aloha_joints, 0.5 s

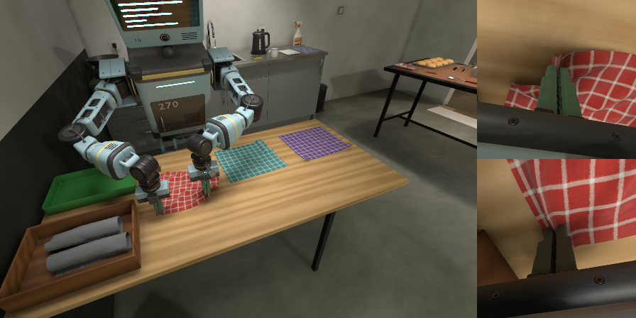R joints 96 31 -84 81 -103 85 -125, 552 -181 14, -5 0 -100, 9 100 0, 2. L joints 101 9 -87 73 -105 85 61, 551 10 44, 4 -1 -100, -5 -100 1, 2. Torso joints 425. Base. Camera 1232 -75 681, -77 26 -59, 34 94 -4
[1.757, 0.156, -1.526, 1.270, -1.837, 1.479, 1.068, 0.02, 1.676, 0.540, -1.474, 1.415, -1.798, 1.483, -2.175, 0.02, 0.425, 0.000, 0.000, 0.000]

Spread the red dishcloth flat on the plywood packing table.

[1.790, 0.174, -1.505, 1.313, -1.813, 1.520, 1.087, 0.01, 1.731, 0.561, -1.451, 1.489, -1.761, 1.553, -2.149, 0.01, 0.425, 0.000, 0.000, 0.000]
